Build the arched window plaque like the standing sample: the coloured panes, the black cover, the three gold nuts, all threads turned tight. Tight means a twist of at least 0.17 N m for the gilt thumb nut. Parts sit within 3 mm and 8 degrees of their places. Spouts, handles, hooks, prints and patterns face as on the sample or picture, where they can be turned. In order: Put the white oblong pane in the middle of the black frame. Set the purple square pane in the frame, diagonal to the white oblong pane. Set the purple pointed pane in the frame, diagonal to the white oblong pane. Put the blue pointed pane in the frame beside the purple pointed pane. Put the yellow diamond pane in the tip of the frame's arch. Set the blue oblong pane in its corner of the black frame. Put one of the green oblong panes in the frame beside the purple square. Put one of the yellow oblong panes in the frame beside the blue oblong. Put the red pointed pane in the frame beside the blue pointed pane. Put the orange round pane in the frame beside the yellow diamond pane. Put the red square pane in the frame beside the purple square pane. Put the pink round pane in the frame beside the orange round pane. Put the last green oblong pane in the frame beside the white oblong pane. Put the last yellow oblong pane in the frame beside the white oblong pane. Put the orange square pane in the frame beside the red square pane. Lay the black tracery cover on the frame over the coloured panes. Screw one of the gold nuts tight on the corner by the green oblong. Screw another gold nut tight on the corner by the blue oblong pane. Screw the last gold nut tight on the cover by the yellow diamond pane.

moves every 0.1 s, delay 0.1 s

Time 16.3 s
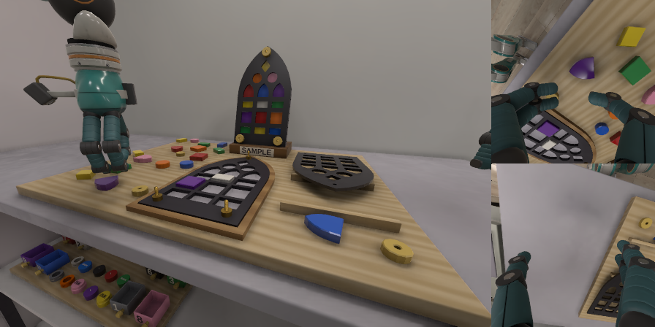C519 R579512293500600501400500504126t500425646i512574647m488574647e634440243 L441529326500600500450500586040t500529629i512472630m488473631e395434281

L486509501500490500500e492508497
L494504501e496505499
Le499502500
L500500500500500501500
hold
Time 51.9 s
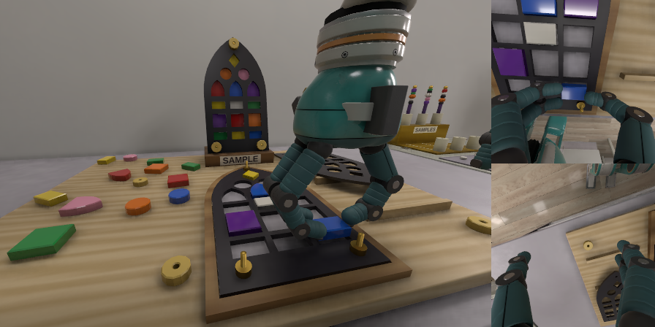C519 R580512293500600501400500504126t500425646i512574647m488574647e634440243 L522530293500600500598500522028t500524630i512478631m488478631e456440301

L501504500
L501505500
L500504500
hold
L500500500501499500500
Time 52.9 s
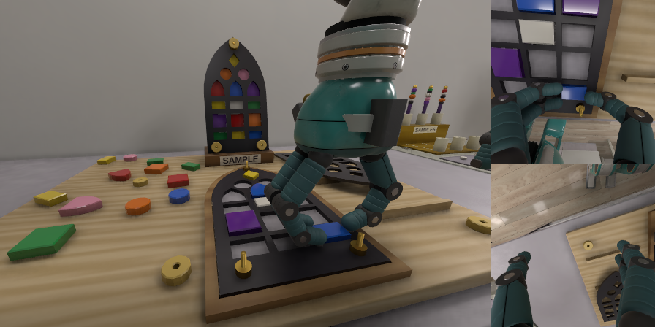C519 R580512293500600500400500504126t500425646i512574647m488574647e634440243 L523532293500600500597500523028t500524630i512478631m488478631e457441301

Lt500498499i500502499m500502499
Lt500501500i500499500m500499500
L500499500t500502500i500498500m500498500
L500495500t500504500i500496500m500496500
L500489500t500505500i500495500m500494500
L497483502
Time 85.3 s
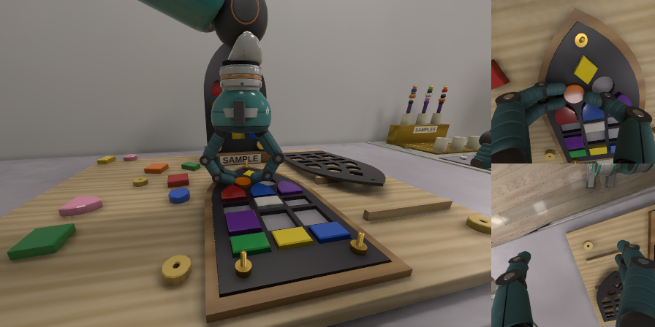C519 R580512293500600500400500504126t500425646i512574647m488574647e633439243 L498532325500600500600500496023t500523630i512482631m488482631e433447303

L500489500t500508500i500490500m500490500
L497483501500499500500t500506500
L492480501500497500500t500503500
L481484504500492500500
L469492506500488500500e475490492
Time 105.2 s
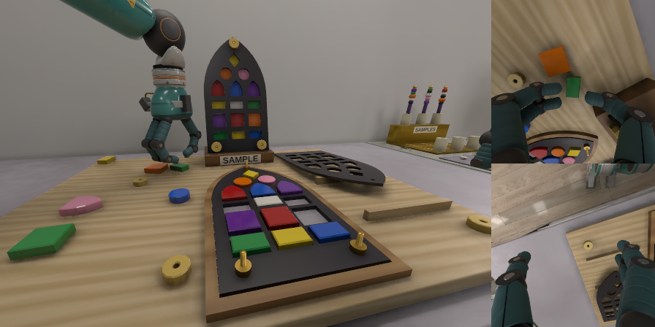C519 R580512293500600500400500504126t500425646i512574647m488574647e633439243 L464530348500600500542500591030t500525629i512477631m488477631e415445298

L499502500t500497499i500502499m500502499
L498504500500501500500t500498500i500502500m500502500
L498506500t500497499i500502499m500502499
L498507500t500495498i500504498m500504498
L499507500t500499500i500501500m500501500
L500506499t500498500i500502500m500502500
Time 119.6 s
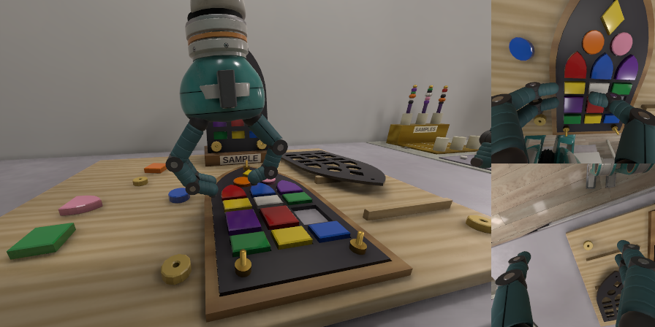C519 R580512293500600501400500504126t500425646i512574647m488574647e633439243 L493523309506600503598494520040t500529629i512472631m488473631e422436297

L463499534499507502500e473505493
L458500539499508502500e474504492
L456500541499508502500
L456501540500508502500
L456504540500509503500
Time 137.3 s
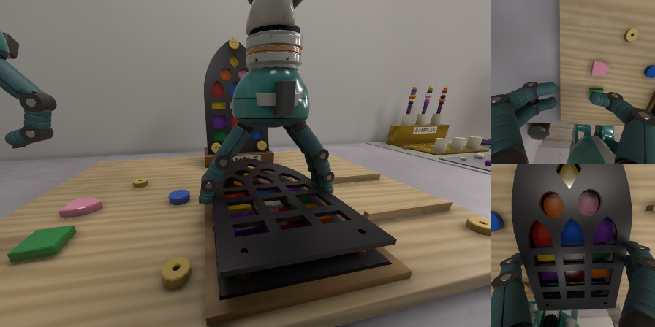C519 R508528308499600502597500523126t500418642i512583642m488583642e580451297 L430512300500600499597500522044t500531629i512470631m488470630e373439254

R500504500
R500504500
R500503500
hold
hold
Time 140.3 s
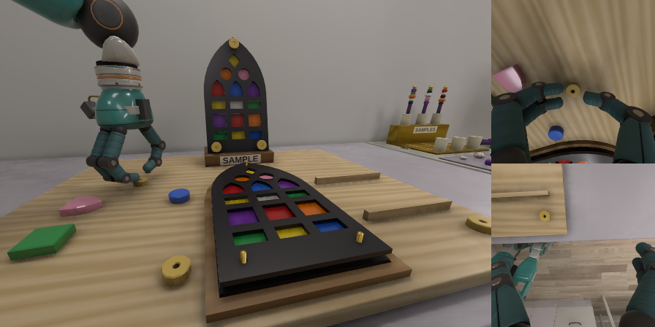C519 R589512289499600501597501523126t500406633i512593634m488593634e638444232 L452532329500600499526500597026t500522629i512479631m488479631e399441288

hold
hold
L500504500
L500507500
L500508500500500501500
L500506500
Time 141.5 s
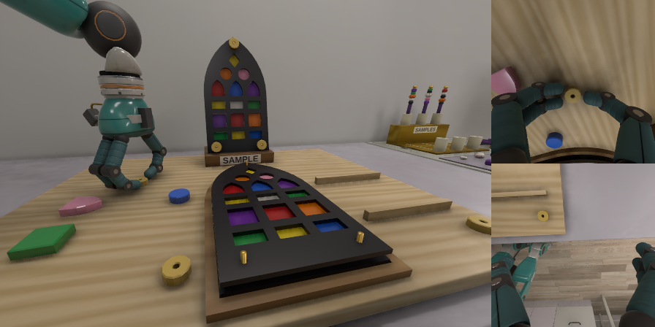C519 R589512289499600501597500523126t500406633i512593634m488593634e637444232 L452535329499600499526501597024t500522629i512480631m488480631e400443289

Lt500495500i500506499m500506499
Lt500496500i500506500m500506500
Lt500502500i500505500m500505500
Lt500501499i500501499m500501499
Lt500497497i500501498m500502498
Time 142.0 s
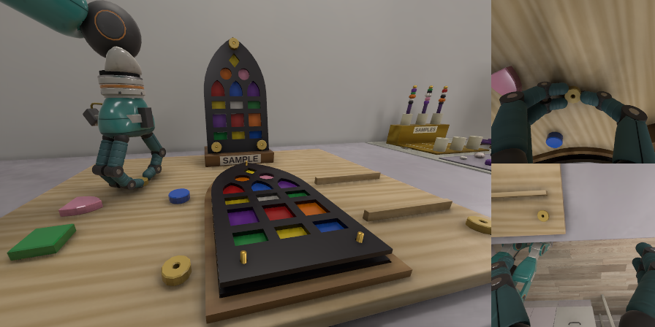C519 R589512289499600501597500523126t500406633i512593634m488593634e637444232 L452535329500600500526501597016t500519630i512486631m488486631e400443289

Lt500493496i500502497m500502497
Li500503498m500503498
L500498500t500494498i500505498m500505498
L500496500m500506498
L500492500
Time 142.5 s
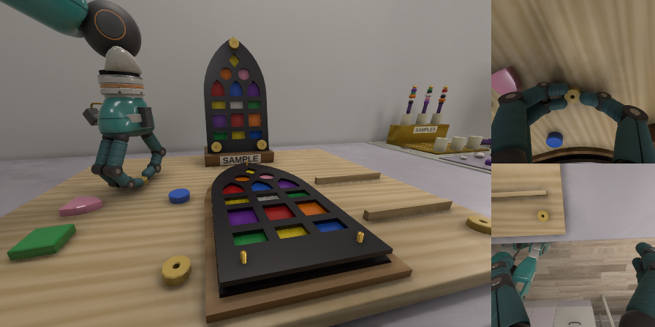C519 R589512289499600501597500523126t500406633i512593634m488593634e637444232 L452534329500600499526501597015t500517629i512486630m488485631e400443289

L502488498500499500500m500506497
L507480493500496500500
L515475485500491500500
L526480474500483500500e509481498
L535488464500476500500
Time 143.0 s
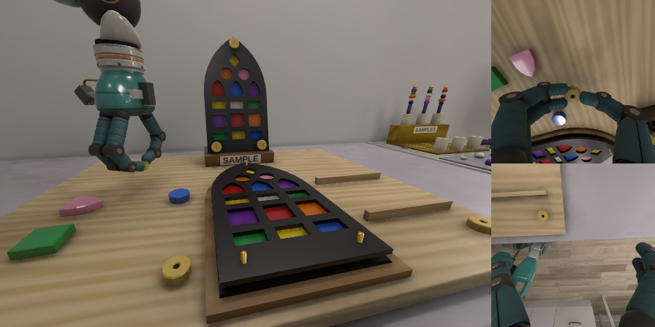C519 R589512289499600501597500523126t500406633i512593634m488593634e638444232 L461524320500600500507500600014t500517629i512486631m488485631e401436287

L541495459500472500500
L544499456500470500500
L545501454499470500500
L545501454499470499500e543484510
L544500455500469499500e548484508
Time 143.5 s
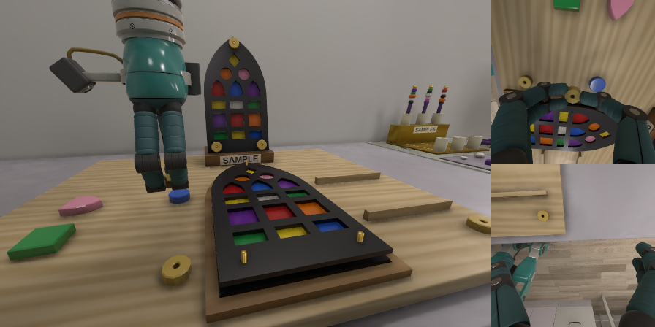C519 R589512289499600501597500523126t500406633i512593634m488593634e638444232 L483523299500600500459499591014t500517629i512486631m488485631e419428292

L542500457500470500500e550486506
R500500500 L536501464499475499500e545490503
L527502472499481499500
L516504484499489499500
L507508493499495500500
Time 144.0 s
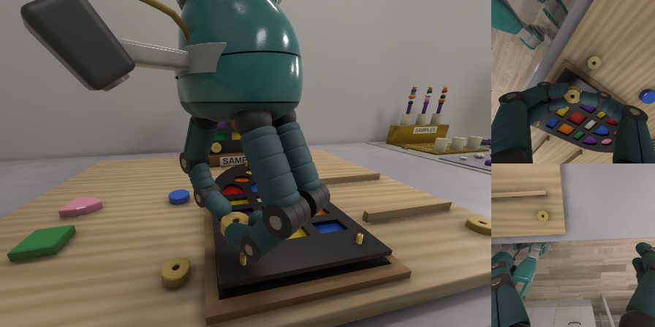C519 R589512289499600501597500523126t500406633i512593634m488593634e637444232 L500525282500600501427500568014t500517629i512486631m488485631e440424294

L502508498500498500500
L500506500
hold
hold
hold
L500501500500494499500
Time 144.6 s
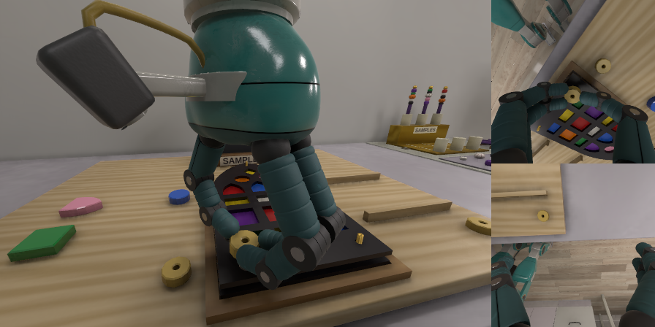C519 R589512289499600501597500523126t500406633i512593634m488593634e637444232 L500527282500600501426499567014t500517629i512486631m488485631e442425295

L499502499500489499500
L499503499500488500500
L500503500500491500500
L500504500500495500500t500495498m500507496
L500504500
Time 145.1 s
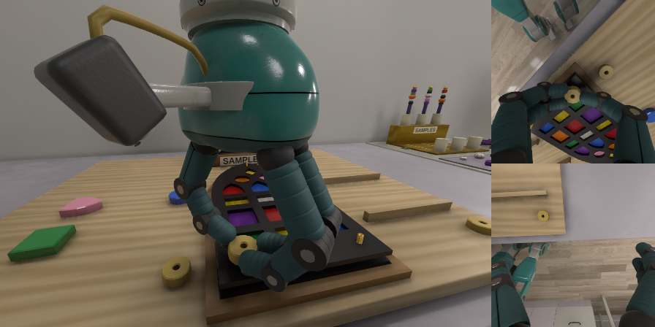C519 R589512289499600501597500523126t500406633i512593634m488593634e637444232 L500529281501600501416500554014t500517629i512486631m488485631e443425295

L500504500
L500503500
hold
hold
L500502501500523500500
L500502501500546500500e496508504
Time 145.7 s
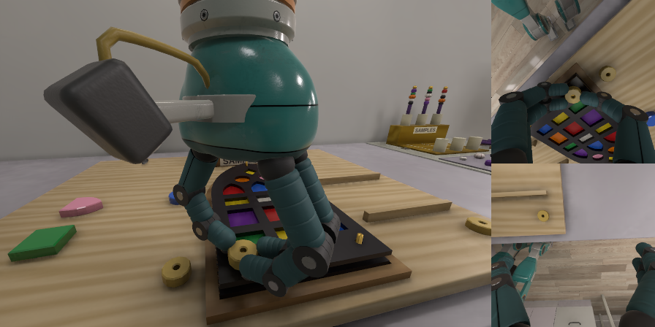C519 R589512289499600501597500523126t500406633i512593634m488593634e637444232 L500529281501600501423500564015t500518629i512486630m488486630e442426296

L500502501500555500500
L500502500501557500500
L500502500501557500500e497509504
L500502500501557500500
L500502500501557500500e498507503
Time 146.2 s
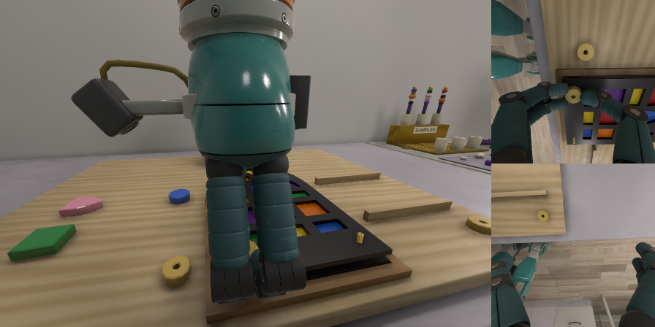C519 R589512289499600501597500523126t500406633i512593634m488593634e638444232 L500529281501600501516499599015t500518629i512486630m488486630e440430298

L500502500501557500500
L500502500501557501500
L500502500501557500500e497507503
L500502500500557500500
L500502500500557500500
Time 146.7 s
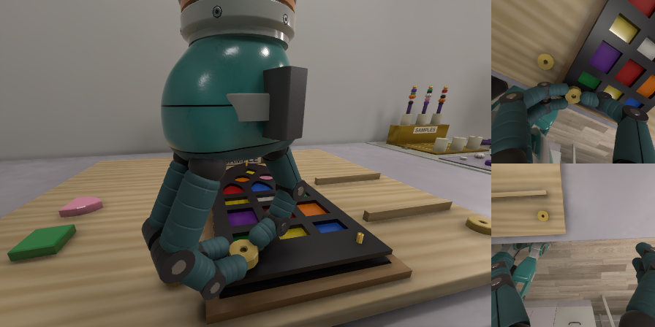C519 R589512289499600501597500523126t500406633i512593634m488593634e638444232 L500529281501600501589499545015t500518629i512486630m488486630e438434299

L500502500501556500500e499506502
L500502500501557500500
L500502500501557500500e498505502
L500502500500557500500
L500502500501557500500
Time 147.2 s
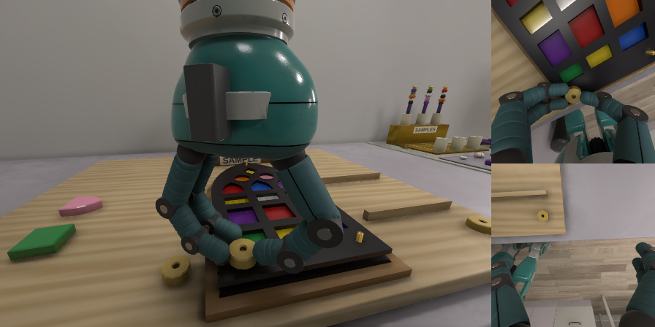C519 R589512289499600501597500523126t500406633i512593634m488593634e638444232 L500529282501600501578500437015t500518629i512486630m488486630e437437300

L500502500501557500500e498505502
L500502500501557500500
L500502500500557501500
L499502500500557501500e499504502
L499502500501557500500
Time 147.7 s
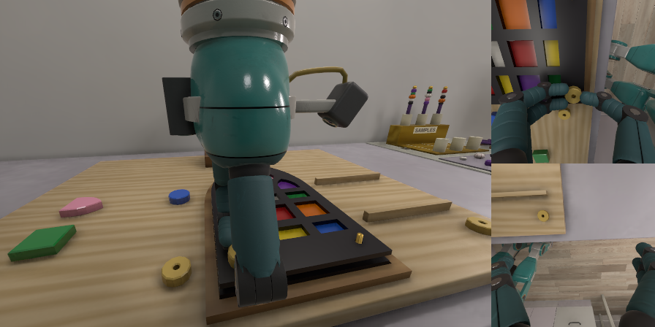C519 R589512289499600501597500523126t500406633i512593634m488593634e637444232 L500529281500600501484501401014t500518629i512486630m488486630e436439301

L499501500501556500500
L499501500500556500500e499504501
L500502500500557500500
L499501500501557500500
L499501500501557500500e501503500
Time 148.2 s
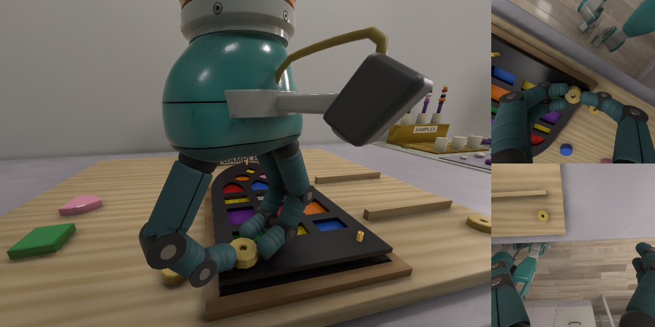C519 R589511289499600501597500523126t500406633i512593634m488593634e638444232 L500529281501600500411501454015t500518629i512486630m488486630e435441302

L500501500501553500500
L500501500500533500500
L500501500500512500500
hold
hold
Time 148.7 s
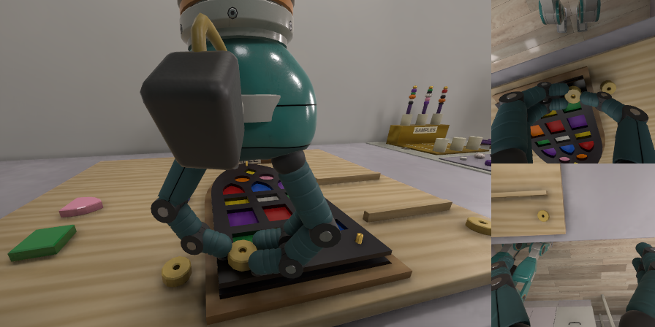C519 R589512289499600501597500523126t500406633i512593634m488593634e637444232 L500530281501600501401501515014t500518629i512486630m488486630e434442302

L500501500500497500500t500497499i500502499m500503498
L500501500500495500500t500499500i500501500m500501500
L500501500500492500500t500502500i500498500m500498500
L500501501500486500500t500503500i500497500m500497500
L500501501499475500500t500504500i500496500m500496500
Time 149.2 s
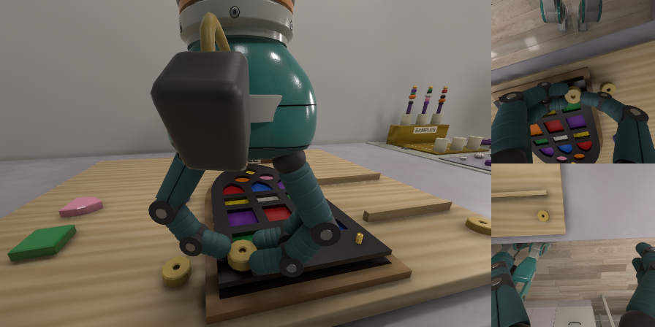C519 R589512289499600501597500523126t500406633i512593634m488593634e638444232 L500530281501600501400501502018t500519629i512485630m488484630e434442302

L500501500499464500500e502496499
L500500500499454500500i500498500
L501500500500448500500t500499500i500498500m500498500
L500500500500446500500e503495499
L500500500499445500500
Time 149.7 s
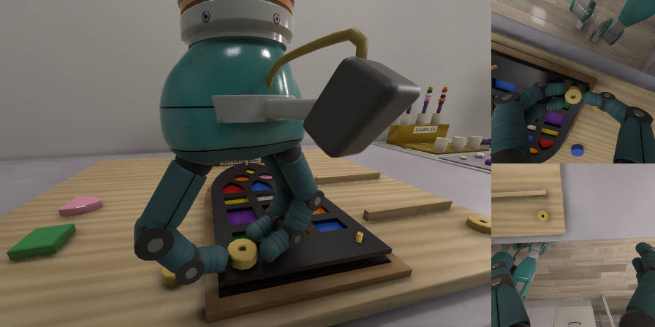C519 R589512289499600501597500523126t500406633i512593634m488593634e638444232 L500530282501600501432501427023t500521629i512481630m488481630e435440301

L500500500499444500500i500499500
L500500500499445500500e502494498
L500500500499445500500
L500500500500445500500
L500500500500445500500e502497499
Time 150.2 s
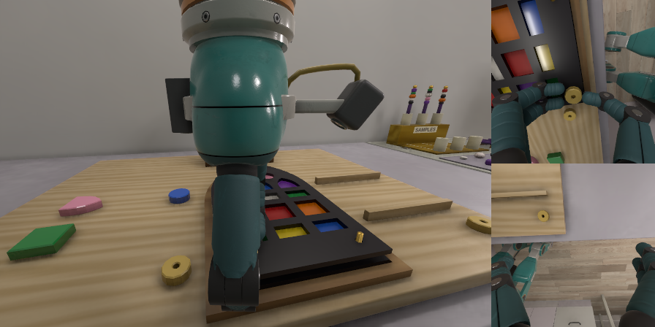C519 R589512289499600501597500523126t500406633i512593634m488593634e637444232 L500530282501600500519500402023t500521629i512480630m488480630e436438301

L500500500499445500500e503495498
L500500500499444500500
L500500500499445500500e502494498
L500500500500445500500
L500500500500445500500
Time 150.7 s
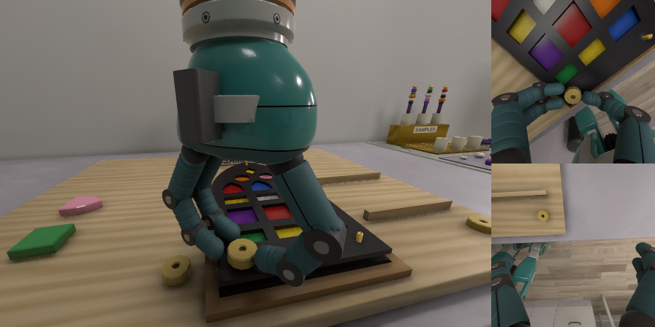C519 R589512289499600501597500523126t500406633i512593634m488593634e638444232 L500530282500600501597500475023t500521629i512480630m488480630e438436300

L500500499499445500500e502494498
L500500500499445500500
L500500500500445500500
L500500500500444500500e504493497
L500500500499444500500
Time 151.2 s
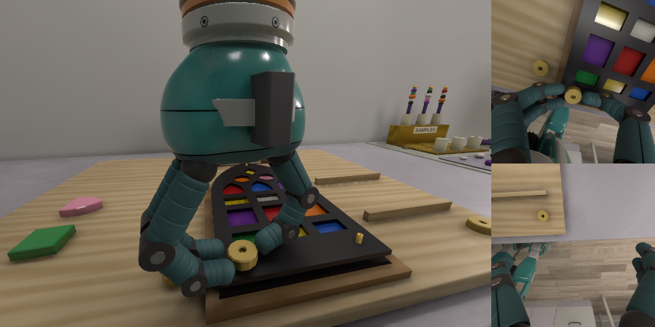C519 R589512289499600501597500523126t500406633i512593634m488593634e638444232 L500530281501600501571499570023t500521629i512480630m488480630e439432299

L500500500499445500500
L500500500500445500500e504492497
L500500500500444500500
L500500500499445500500e505492496
L500500500499445500500
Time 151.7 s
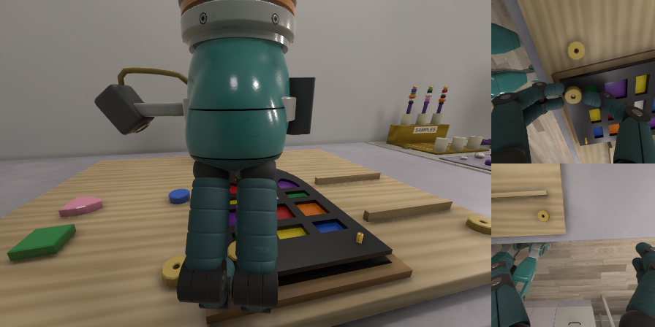C519 R589512289499600501597500523126t500406633i512593634m488593634e637444232 L500530281501600501476499597023t500521629i512480630m488480630e441429297

L500500500499445500500
L500500500500448500500
L500500500500467500500
hold
hold
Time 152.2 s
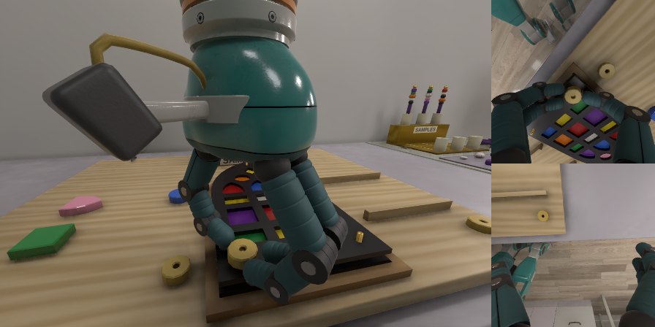C519 R589512289499600501597500523126t500406633i512593634m488593634e637444232 L500529281500600501419500558023t500521629i512480630m488480630e443426296

L500500500500500500500
hold
Lt500496500i500504500m500504500
L500500500500502500500t500495500i500505500m500505500e501498499
L500501500500504500500t500500501m500505500e502498499
L500501500500508500500t500502500i500502500m500505500
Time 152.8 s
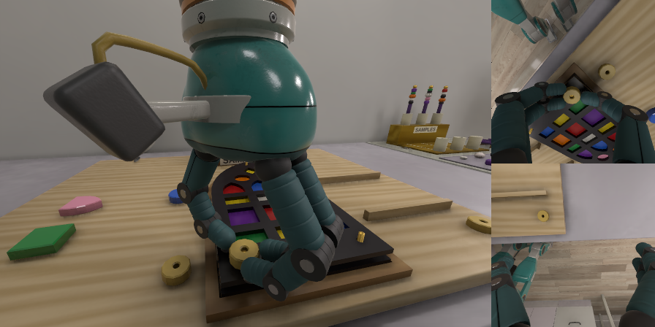C519 R589512289499600501597500523126t500406633i512593634m488593634e638444232 L500530281500600501420500560017t500518630i512484631m488484631e443426296

L500500500500513500500t500499499m500501500
L500500500500524500500t500495497i500502499m500501499
L500500500500536500500t500493496i500503498m500501498
L500500500501545500500t500496498m500501499e496505503
L500500500501552500500t500496499i500503499m500503499
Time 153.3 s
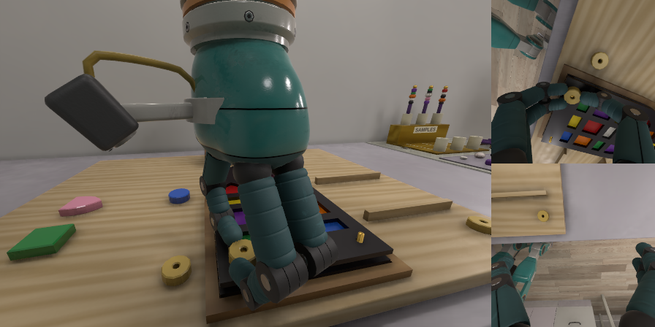C519 R589512289499600501597500523126t500406633i512593634m488593634e638444232 L500530281500600501471499596015t500517628i512485630m488485630e441429297

L500500500501555500500i500504499m500504499
L500500500500555500500t500495498m500504498e496507503
L500500500500556500500i500505498m500505498
L499500500501556500500t500494498e496504502
L499500500501556500500
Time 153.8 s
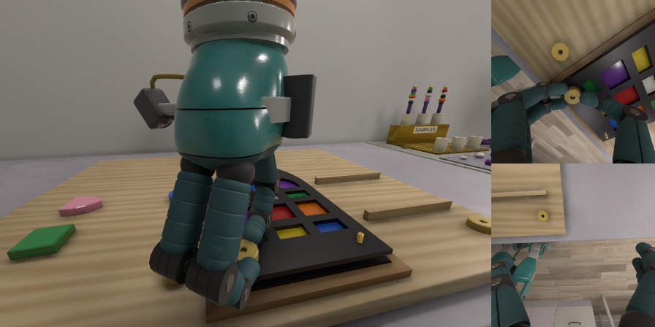C519 R589512289499600501597500523126t500406633i512593634m488593634e637444232 L500530281501600500560499580015t500517629i512485630m488485631e439432299

L500500500501556500500
L500500500501555500500t500494497e497505502
L500500500501555500500
L500500500501556500500e497505502
L499500500500556500500
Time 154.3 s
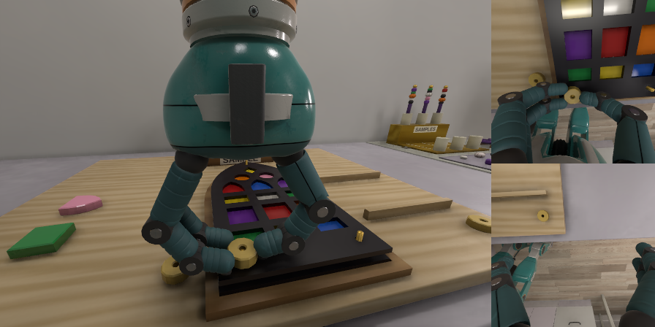C519 R589512289499600501597500523126t500406633i512593634m488593634e637444232 L500530281500600501598500478015t500517629i512485631m488485631e438435300

L499500500500556500500e498504501
L500500500501555500500
L500500501501555500500
L500500501500555500500e496505502
L500500501500556500500
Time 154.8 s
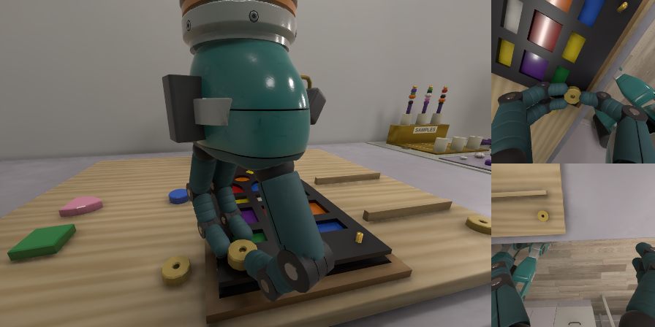C519 R589512289499600501597500523126t500406633i512593634m488593634e638444232 L500530281500600501532500405015t500517629i512485631m488485631e437438301

L500500500501556500500e498504502
L500500500501556500500
L500500500500556500500e498502501
L500500500500555500500
L501500500500555500500
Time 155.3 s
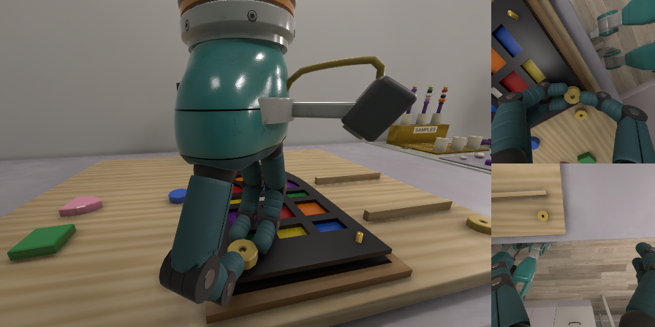C519 R589512289499600501597500523126t500406633i512593634m488593634e638444232 L500530281500600501442501418015t500517629i512485631m488485631e436440301

L501500500500556500500e499503501
L500500500501556500500
L500500500501556500500
L500500500500552500500e498503501
L500500500500532500500
